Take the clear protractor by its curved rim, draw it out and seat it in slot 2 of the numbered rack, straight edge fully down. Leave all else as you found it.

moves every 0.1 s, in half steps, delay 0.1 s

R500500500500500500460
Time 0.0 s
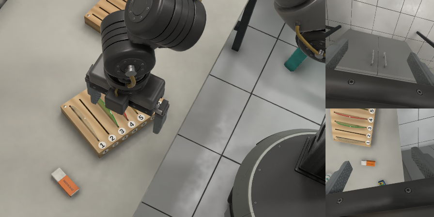C564 R497714353500600500589500455110e520633411 L593709260500600500589500455110e655639274

R490502506500490500460
R476504518500476500460
R459512527500458500460
R447522535500444500460
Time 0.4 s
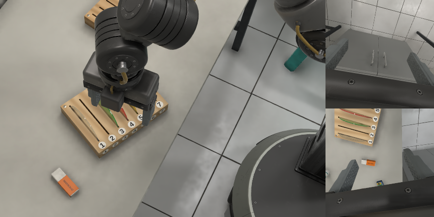C564 R494714355500600500594500466077e520634411 L593709260500600500589500455110e654639274

R443534537500438500460
R447542535500438502460
R451550531500436502473
R457556527500434502500
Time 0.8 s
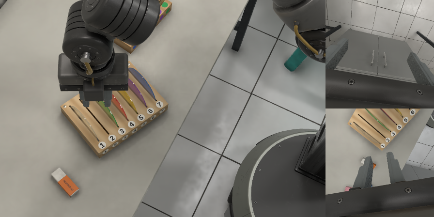C564 R482722363500600500600500510019e518637413 L593709260500600500589500455110e655639274

R466560523500438502500
R474562519500442502500
R482554512500450500500
R490544506500462500500
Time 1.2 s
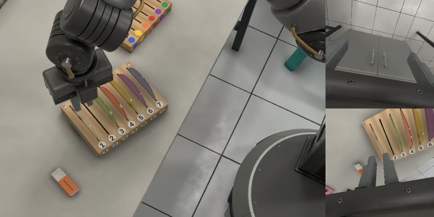C564 R476733367500600500588500547014e513643414 L593709260500600500589500455110e655639274

R496526502500476502500
R500510500500490502500
hold
hold
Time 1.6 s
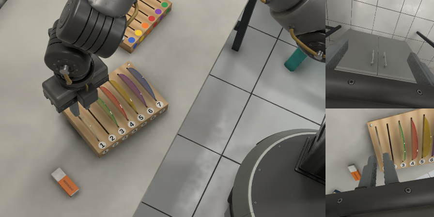C564 R474739368500600500577500564014e511646413 L593709260500600500589500455110e654639274

hold
R504520498
R508540496
R506542496
R502532498
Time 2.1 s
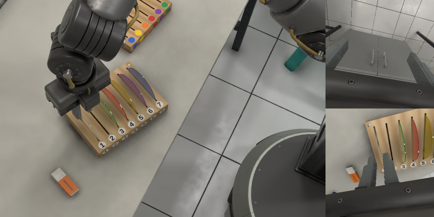C564 R475744367500600500577500563014e510648414 L593709260500600500589500455110e654639274

R500522498
R500516500
hold
R502502500
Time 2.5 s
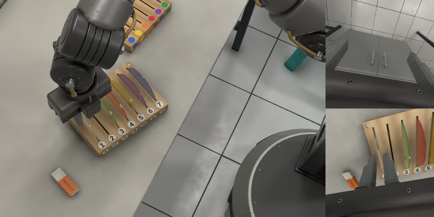C564 R475749367500600500577500563014e508651413 L593709260500600500589500455110e654639274

R502500500500500500486
hold
hold
hold
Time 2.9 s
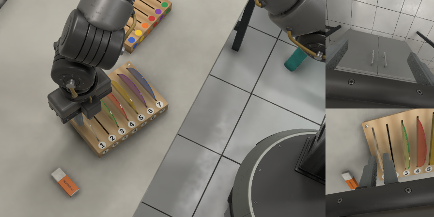C564 R476749367500600500577500563006e507652413 L593709260500600500589500455110e654639274

hold
hold
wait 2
R500490500
R500480500
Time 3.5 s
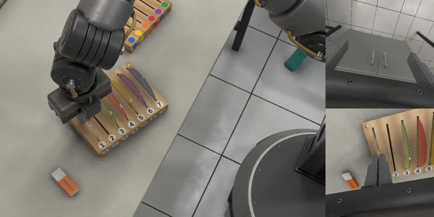C564 R476749367500600500577500563001e507652413 L593709260500600500589500455110e654639274

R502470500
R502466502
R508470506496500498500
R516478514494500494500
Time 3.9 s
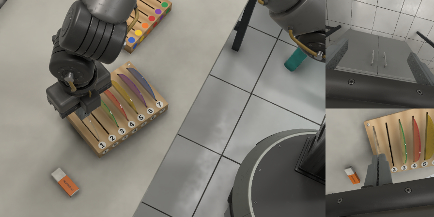C564 R476743367500600500577500563001e509649414 L593709260500600500589500455110e654639274

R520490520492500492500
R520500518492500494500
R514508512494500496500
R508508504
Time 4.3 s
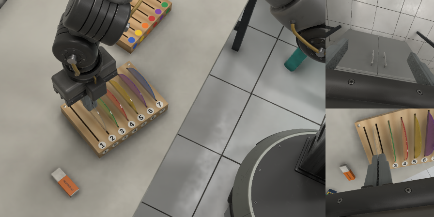C564 R480742371505600494577500563001e512649421 L593709260500600500589500455110e654639274

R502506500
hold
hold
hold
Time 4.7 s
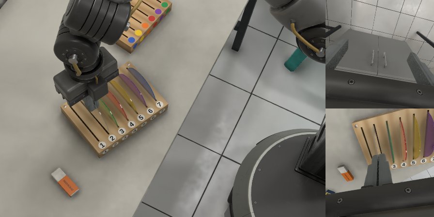C564 R480743371505600494577500563001e512650423 L593709260500600500589500455110e654639274

R502502500
R502506500502500500500
R502506500
R504504502
R506500504
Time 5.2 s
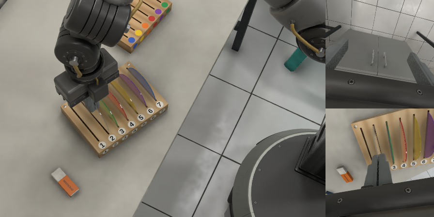C564 R480744371505600495577500563001e511651422 L593709260500600500589500455110e654639274

R504500504
R500500500
R496502494
R496502496
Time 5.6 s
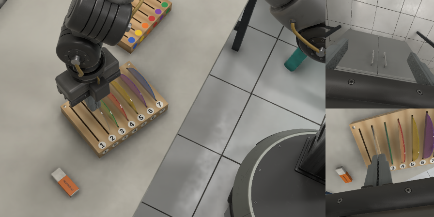C564 R481744371505600494577500563001e511651423 L593709260500600500589500455110e654639274

R500504500
hold
hold
hold
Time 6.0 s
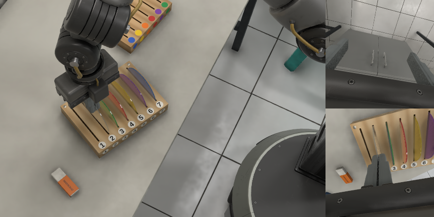C564 R480745371505600494577500563001e511651422 L593709260500600500589500455110e654639274

hold
R500502502
R498504504
R500510502502500502500e498496492
R502514500506500504500e496496486
R502518498508500506500
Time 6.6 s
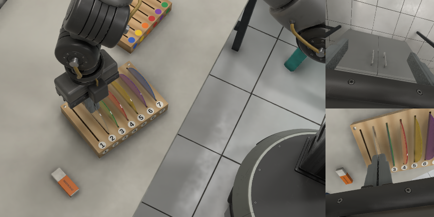C564 R480746371505600494577500563001e511651422 L593709260500600500589500455110e655639274

R504518496510498506500
R504514498
R502510500502500502500
hold
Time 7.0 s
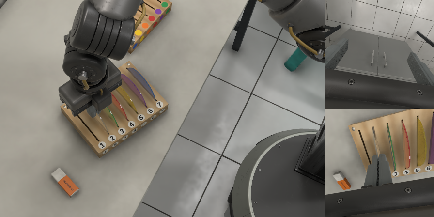C564 R480749371501600500577499564001e509651418 L593709260500600500589500455110e654639274

hold
hold
R502500500500500500513
hold
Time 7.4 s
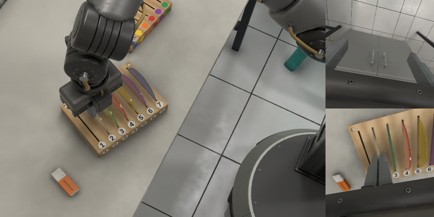C564 R481750371500600500577500563001e509652419 L593709260500600500589500455110e654639274

hold
hold
R500496500
R500486500
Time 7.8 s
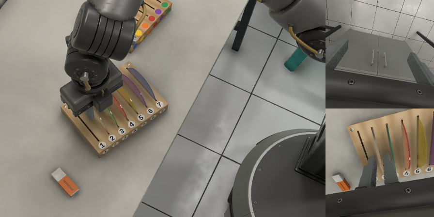C564 R481750371500600500577500563014e509652419 L593709260500600500589500455110e654639274

R500470500
R500442498
R500422498
R502418500
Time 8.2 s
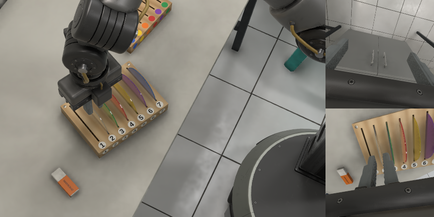C564 R480741371500600500578500563014e512648419 L593709260500600500589500455110e655639274

R502426500
R500446500
R500464500
R500482500
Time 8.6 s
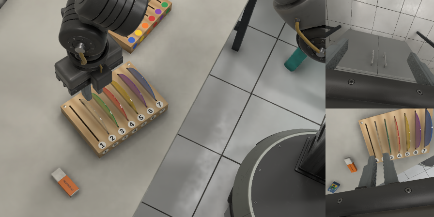C564 R481729371500600500578500563014e518640419 L593709260500600500589500455110e654639274

hold
hold
hold
hold
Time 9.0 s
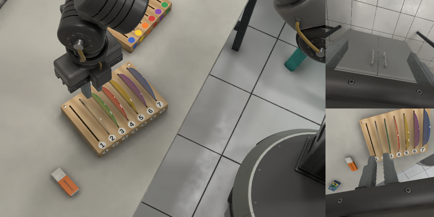C564 R481726371500600500577500563014e518638418 L593709260500600500589500455110e654639274

hold
hold
hold
hold
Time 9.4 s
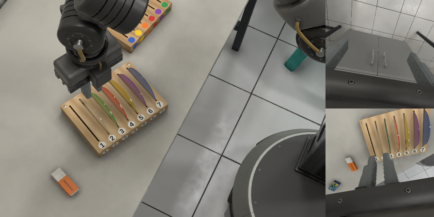C564 R481726371500600500577500563014e518638418 L593709260500600500589500455110e654639274

hold
hold
hold
hold
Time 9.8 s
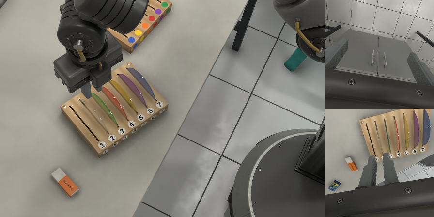C564 R481726371500600500577500563014e518638418 L593709260500600500589500455110e654639274

done
